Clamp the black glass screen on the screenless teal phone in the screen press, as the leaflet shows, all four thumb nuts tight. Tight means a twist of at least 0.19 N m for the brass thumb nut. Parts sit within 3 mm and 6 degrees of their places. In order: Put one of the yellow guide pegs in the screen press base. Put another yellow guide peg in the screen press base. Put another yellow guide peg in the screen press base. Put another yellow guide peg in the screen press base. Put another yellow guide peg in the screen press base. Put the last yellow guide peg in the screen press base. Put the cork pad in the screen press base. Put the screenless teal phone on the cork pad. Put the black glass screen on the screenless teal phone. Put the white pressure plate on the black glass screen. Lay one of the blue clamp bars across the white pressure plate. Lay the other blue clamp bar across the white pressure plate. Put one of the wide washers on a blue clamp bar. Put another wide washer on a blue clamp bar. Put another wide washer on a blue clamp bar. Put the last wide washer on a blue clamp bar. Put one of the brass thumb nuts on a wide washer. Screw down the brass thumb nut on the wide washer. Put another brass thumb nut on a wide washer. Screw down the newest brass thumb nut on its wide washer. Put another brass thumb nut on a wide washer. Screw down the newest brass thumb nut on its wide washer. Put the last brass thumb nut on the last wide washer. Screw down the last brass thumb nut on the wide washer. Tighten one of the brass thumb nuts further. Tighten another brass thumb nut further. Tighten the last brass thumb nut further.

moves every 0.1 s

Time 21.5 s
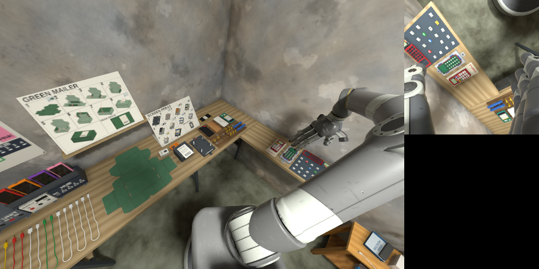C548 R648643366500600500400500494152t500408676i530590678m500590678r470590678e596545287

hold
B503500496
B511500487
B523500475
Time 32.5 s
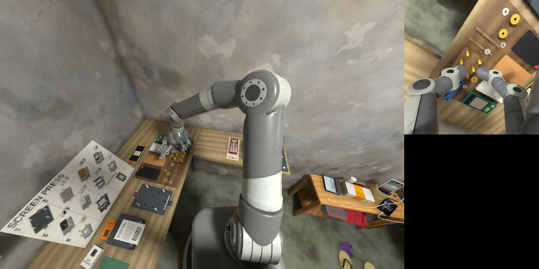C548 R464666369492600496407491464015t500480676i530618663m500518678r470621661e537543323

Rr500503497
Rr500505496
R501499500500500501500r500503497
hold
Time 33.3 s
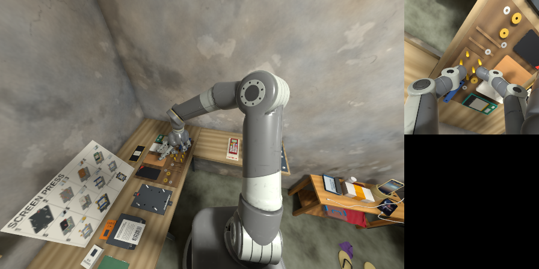C548 R464669369491600496407490464015t500479676i530619662m500518678r470622659e537544324

R499530503r500504496
R498536503
R499531502
R500520501r500504496
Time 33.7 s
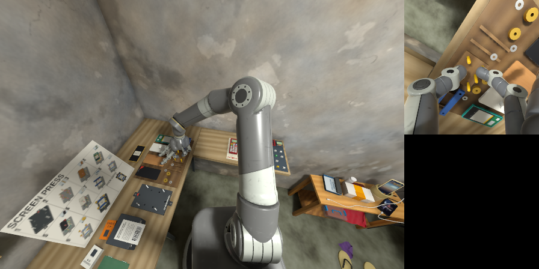C548 R463682370491600496407490464015t500479676i530619662m500518678r470621660e534551331

R500509500r500503497
hold
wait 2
Rr500503497
R500501499
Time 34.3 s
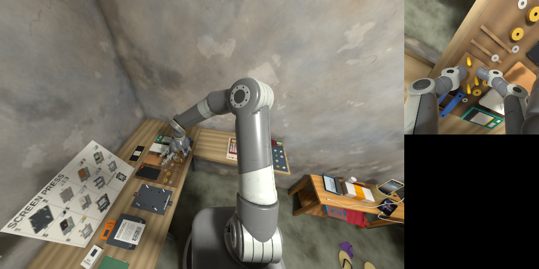C548 R463685370491600496407490464015t500479676i530619662m500518678r470620661e533552332

R501509499
R501518499500499500500r500503497
R500519500
R500515500t500504500m500496500r500506495
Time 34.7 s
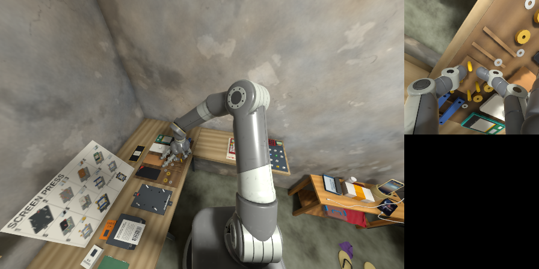C548 R464691370491600496408490463015t500479676i530619662m500518678r470618662e532555335

R500508500t500505500m500495500
R500503500m500495500
Rt500505500m500495500
R500501500t500505500m500495500
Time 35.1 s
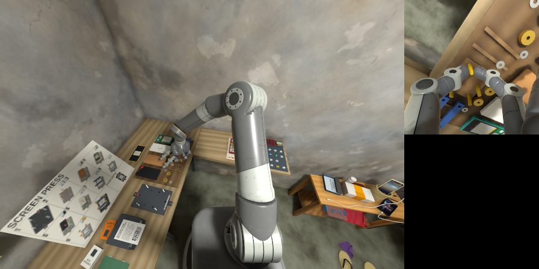C548 R463693370491600496408490463006t500484676i530619662m500513678r470624658e531556336

Rt500501500m500498499
Rt500502499i500503497m500495498r500498502
Ri500501499m500495497r500496503
Rt500504499i500500499m500494498r500495504
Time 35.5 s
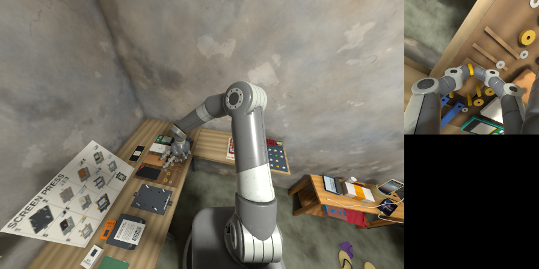C548 R463693370491600496408490463004t500485676i530617663m500512678r470622659e531556336

Ri500501500r500496504
R500495499i500501499r500494505
R500490499
R497486495i500499501r500498501
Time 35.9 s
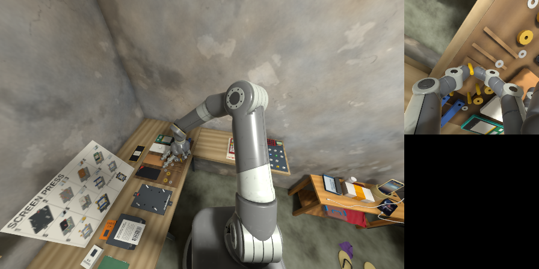C548 R463691370491600496408490463004t500485676i530616664m500513678r470614666e532555335

R491483489i500496502
R481485478500499500500i500497502e493491491
R472489467500498500500
R467493461500497500500i500497502
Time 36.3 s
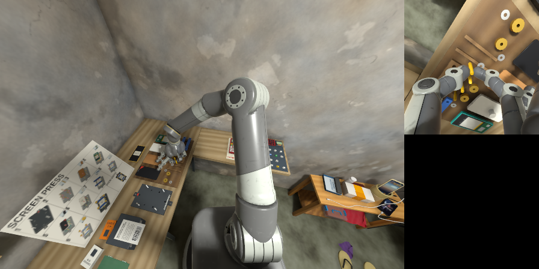C548 R456685361491600497408490462004t500485676i530613666m500513678r470611668e529551331

R465495458500497500500
R464497457499497500500
R464499457499497500500
R464501458500497500500
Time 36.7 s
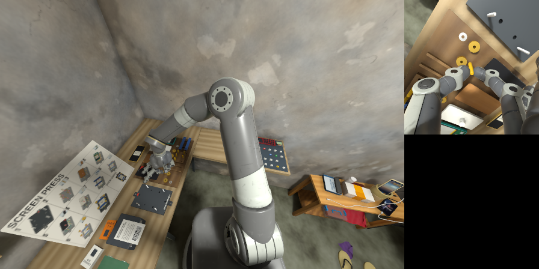C548 R440684341491600496410490457004t500485676i530610668m500513678r470611668e517549326

R466502459500497500500
R470504463
R475505470500498501500
R483506480
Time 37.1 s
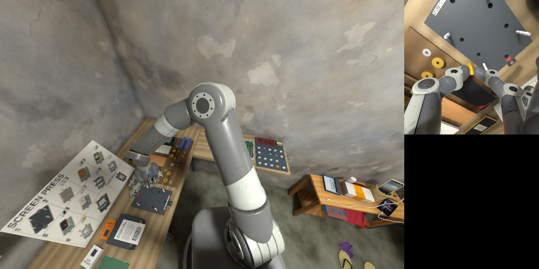C548 R427685325492600496412491454004t500485676i530610668m500513678r470611668e505550322

R490507488
R496505495
hold
R500499499
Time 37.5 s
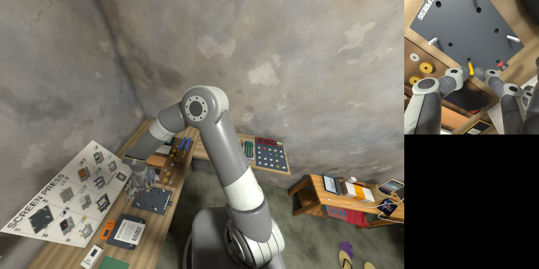C548 R424688322491600496412490454004t500485676i530610668m500513678r470611668e502551322

hold
R501500500
R501500501
R501501501
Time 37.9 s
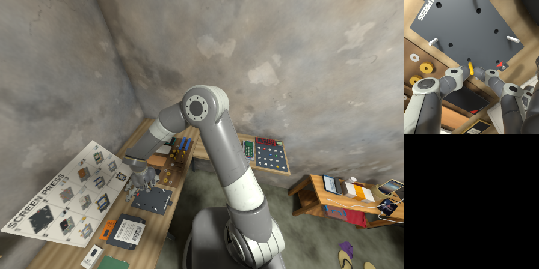C548 R424687322491599496412490454004t500485676i530610668m500513678r470611668e502551322

R501505500499500499500
R502507499
R501508499
R501507500
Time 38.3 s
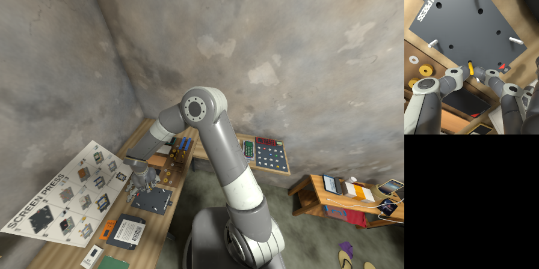C548 R424690321492600495412490454004t500485676i530610668m500513678r470611668e501553323

R500507500
R500507500
R500507500
R500505500
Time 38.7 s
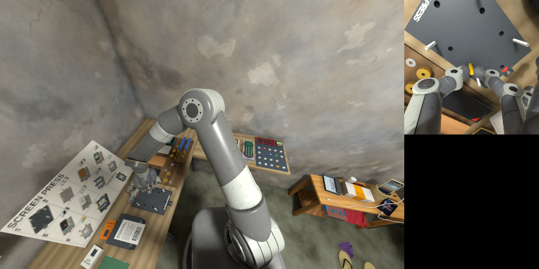C548 R424693322492600495412490454004t500485676i530610668m500513678r470611668e500554324

hold
hold
Rt500502499m500496499r500505497
R501500500t500501500m500499500r500502499
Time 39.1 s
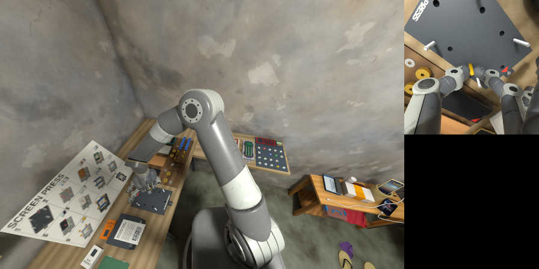C548 R424694322492600495412490454004t500485676i530610668m500513678r470612668e499554324

Rt500499500m500501500r500499500
Rt500498500m500502500r500498502
Rt500496500m500503500r500497502
Rt500495500m500504500r500501500
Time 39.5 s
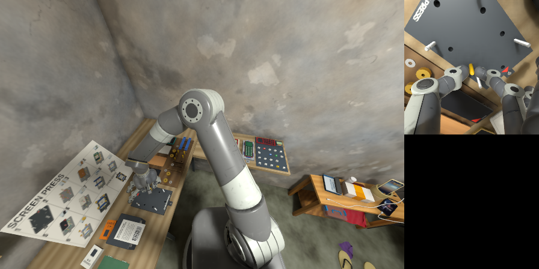C548 R425694322492600495412490454009t500483676i530610668m500515679r470611668e500554324

Ri500507495r500507495
Ri500510492m500502499r500510492
Ri500511491r500509492
R500495500i500508494
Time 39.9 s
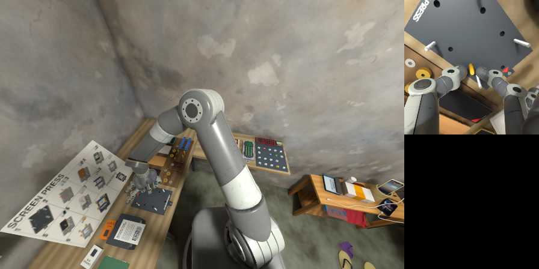C548 R425693322492600495412490454015t500480676i530620660m500518678r470617664e500554324

R500487500i500505496m500501500r500508493
R501477502i500503498r500509492
R504468506500501499500
R510466516500503499500i500503497r500505496
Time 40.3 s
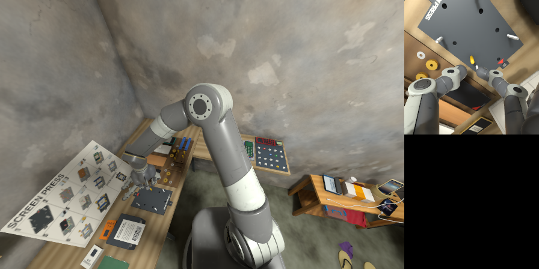C548 R426682324492600495411491455015t500480676i530624658m500518678r470622660e504549321

R517470531500505500500i500502498r500504496e528488500
R523478542500507500500r500503497
R526486548500509500500i500502498r500501499
R526493549500509500500
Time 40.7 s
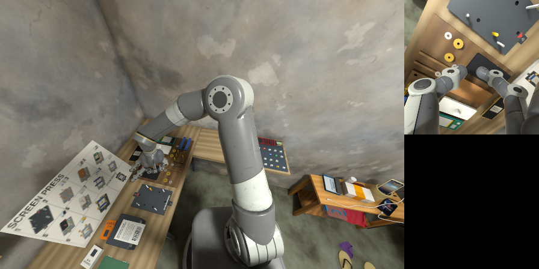C548 R436673343491600497407490465015t500480676i530623659m500518678r470625656e516545321

R527499549500509500500
R528504549500509500500
R527509548500508500500
R523514543500507500500
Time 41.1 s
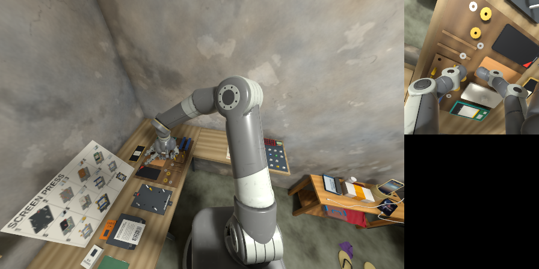C548 R446675362491600497403490476015t500480676i530623659m500518678r470625657e524548327

R519520534501506500500
R513520523501505500500
R507517512
R502512504
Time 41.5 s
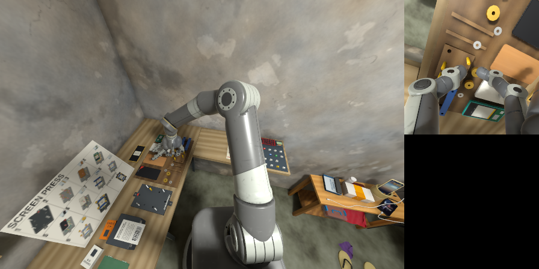C548 R452683373490600497402490483015t500480676i530623659m500518678r470625657e525554333

hold
hold
hold
hold
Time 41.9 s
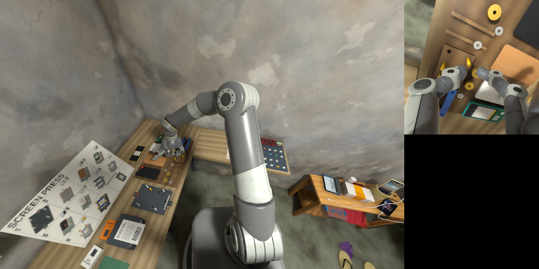C548 R452685373490600498402490483015t500480676i530623659m500518678r470625657e525555333

R501510500
R502519499
R501519500
R500515500t500505500i500502498m500496500
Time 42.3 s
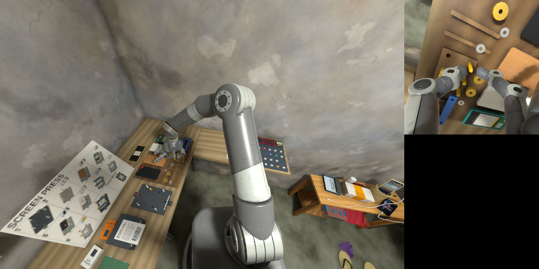C548 R452691373490600498402490483015t500480676i530623659m500518678r470625657e523558336

R500509500t500506500m500495500
Rt500506500m500495500
R500500500t500506500m500495500
Rt500506500m500495500
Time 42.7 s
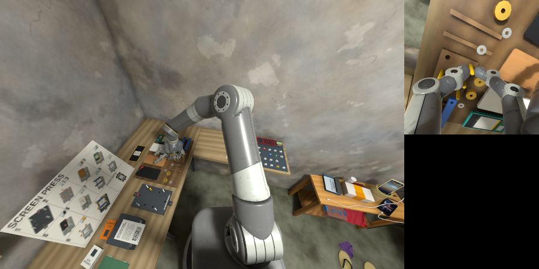C548 R452693373490600498402490483006t500485677i530622660m500514678r470625657e523559337

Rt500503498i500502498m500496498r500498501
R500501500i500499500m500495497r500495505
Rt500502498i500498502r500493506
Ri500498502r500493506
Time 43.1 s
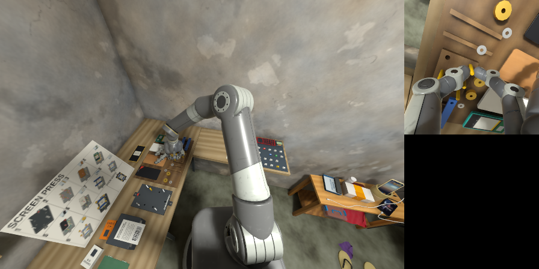C548 R452694373490600498402490483004t500486676i530617663m500513678r470620661e523559337

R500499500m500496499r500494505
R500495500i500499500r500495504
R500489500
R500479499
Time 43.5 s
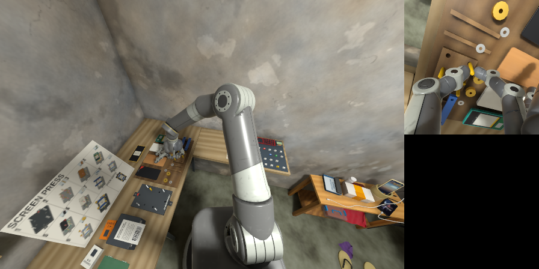C548 R452691373490600498402490483005t500486676i530616664m500514678r470614666e523558336

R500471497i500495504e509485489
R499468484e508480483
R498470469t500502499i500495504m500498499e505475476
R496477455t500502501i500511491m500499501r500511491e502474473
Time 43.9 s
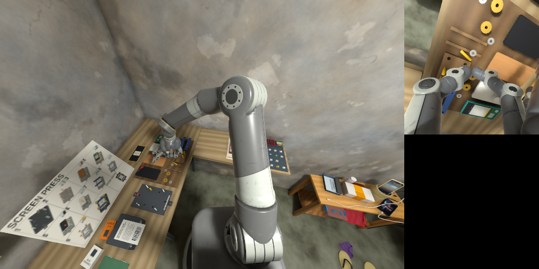C548 R452677363490599499402490483000t500488675i530612667m500510677r470614666e526548328

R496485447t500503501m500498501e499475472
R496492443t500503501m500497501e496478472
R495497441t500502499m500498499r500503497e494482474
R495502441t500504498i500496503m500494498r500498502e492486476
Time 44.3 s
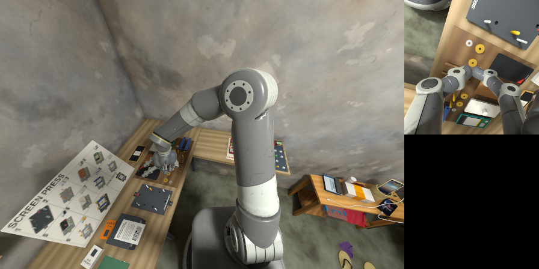C548 R450674338490600499402490483000t500489676i530624658m500510678r470624658e525538315

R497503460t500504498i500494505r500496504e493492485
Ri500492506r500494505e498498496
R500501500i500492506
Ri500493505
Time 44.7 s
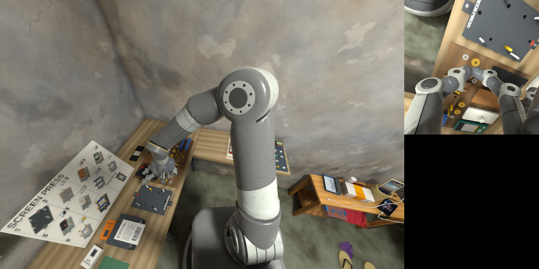C548 R449674330490600499402490483000t500490676i530616664m500509678r470616664e523536311

Rr500501499
R501500501t500503499m500496498r500504497
R503501508t500500499i500502499m500499499r500505496
R505501516500499500500t500494500i500508494m500506500r500509493
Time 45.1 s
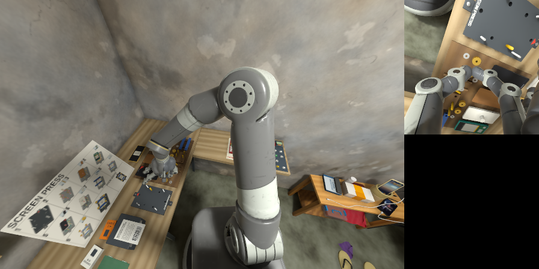C548 R450675332490600498402490483000t500489676i530612667m500509678r470616664e524536312

R510502529500498500500t500490500i500512491m500510500r500508493
R514503541500498500500t500490500i500510492r500505496
R516505548500497500500t500493500r500504496
R517507551500497500500t500497500m500502500
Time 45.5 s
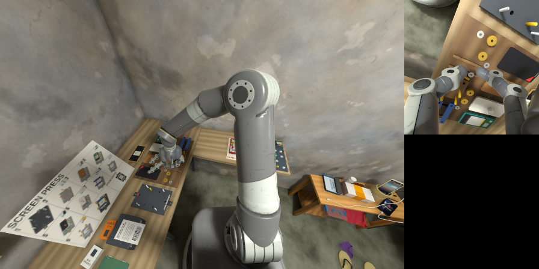C548 R455676348490600498403490479015t500480676i530624657m500518678r470623659e528541319

R518508552501497500500
R518509551501497500500r500501499
R515510545500497500500
R512512537500498500500
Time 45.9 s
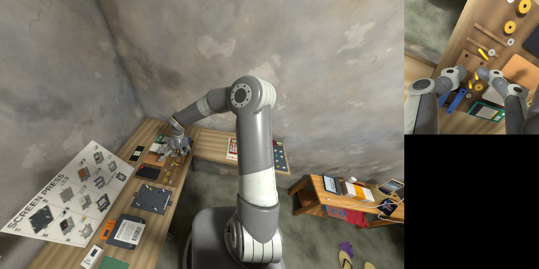C548 R463681373490599496404490474016t500479676i530624658m500519678r470625657e533550330

R508512524501499500500
R505510513
R502506505
hold
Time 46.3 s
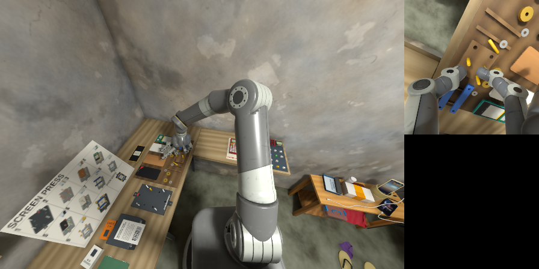C548 R465685378491600497404490473017t500479676i530624658m500519678r470625657e534554334

hold
hold
R500500500
R500501500
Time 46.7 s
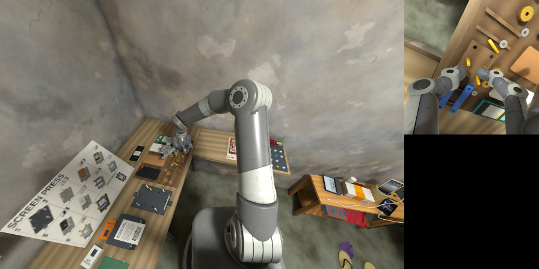C548 R465685378491600497404490473017t500479676i530624658m500519678r470625657e533554334

R501509500
R502517499
R501519500
R500515500t500504500m500496500
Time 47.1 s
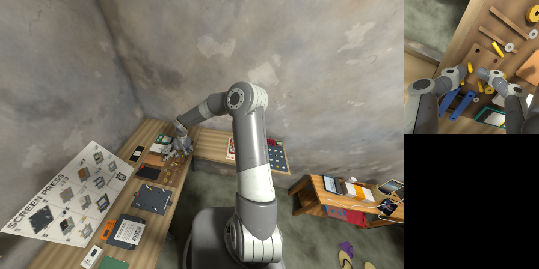C548 R465692378491600497404490474016t500479676i530624658m500519678r470625657e532557336

R500509500t500505500m500495500
R500503500t500505500m500495500
Rt500505500m500495500
R500500500t500505500m500495500
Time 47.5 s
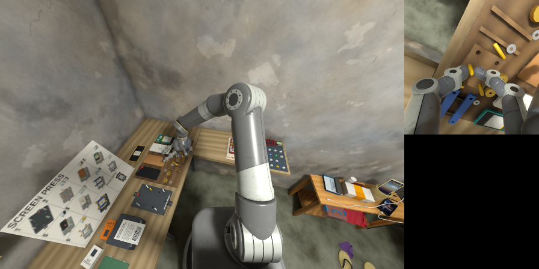C548 R465693378491600497404490473006t500484676i530624658m500513678r470625657e532558338

Rt500502500m500498500
Rt500502499i500499500m500496498r500498502
Ri500497503m500495497r500494505
Rt500504498i500496504m500493497r500493506
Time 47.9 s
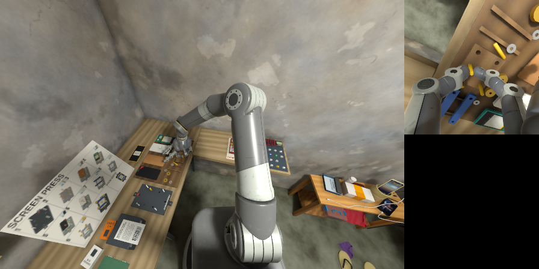C548 R465693378491600497404490473004t500485676i530620661m500512678r470621660e532558338

Ri500497502m500494498r500492506
R500496500i500497502m500495499r500493506
R500490499r500493505
R499485496
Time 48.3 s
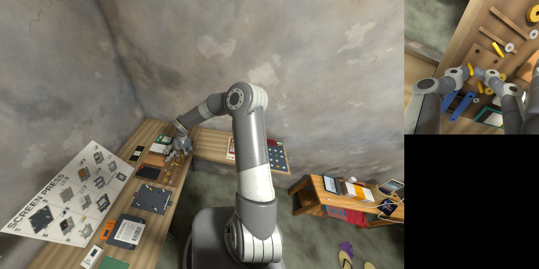C548 R465690378491600498404490474004t500485676i530612667m500512678r470613667e532557337

R498482491i500504497r500498501
R494484476r500499501
R490488461
R487491450e494481480
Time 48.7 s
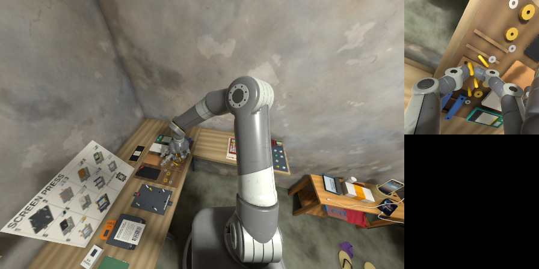C548 R462684365490600498404490474004t500485676i530615666m500512678r470611668e532550330

R486494446
R487497445
R486499445
R486500445
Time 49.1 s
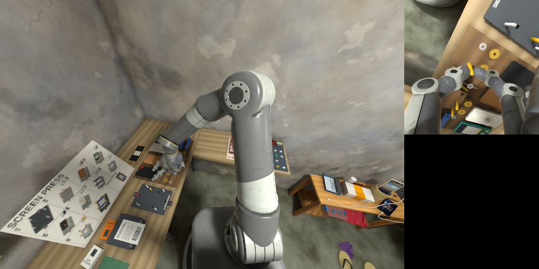C548 R456683340491600498404490474004t500485676i530615665m500512678r470611668e526542320

R486502445
R487504445
R487506446
R488508453
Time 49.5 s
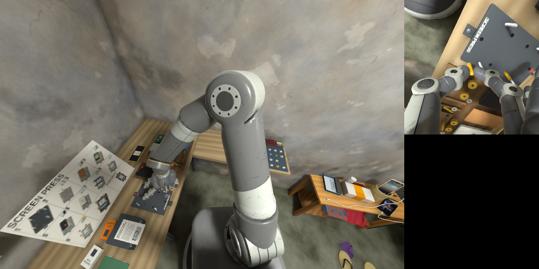C548 R450685316491600498404491474004t500485676i530615665m500512678r470611668e517537311

R491510462
R494511474
R496510486
R498506494
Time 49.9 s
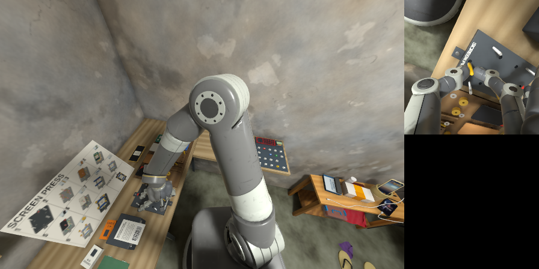C548 R448689306491600498404490473004t500485676i530615665m500512678r470611668e509538308

hold
R501500500
hold
hold
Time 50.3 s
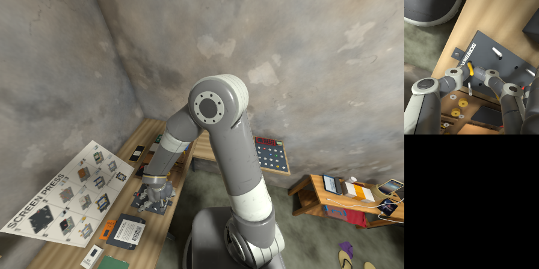C548 R448690306491600497404490473004t500485676i530615665m500512678r470611668e509538308

R501502500499499502500
R501505500498500503500
R501506500499500503500
R500506500
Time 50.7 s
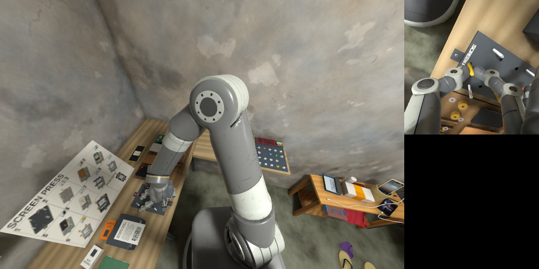C548 R448692306487599496405486473004t500485676i530615665m500513679r470611668e509539309

R500506500500500500500
R500506501
R500504500
hold
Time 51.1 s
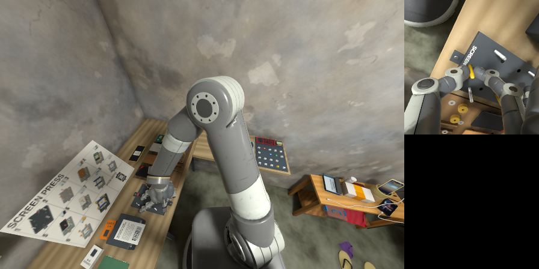C548 R448694306487599496405487473004t500486676i530615665m500513679r470611668e507540310

hold
hold
Rt500502500i500501499m500495498r500501499
R500499500t500501500m500498499r500500499
Rt500499500i500501500m500501500r500500501
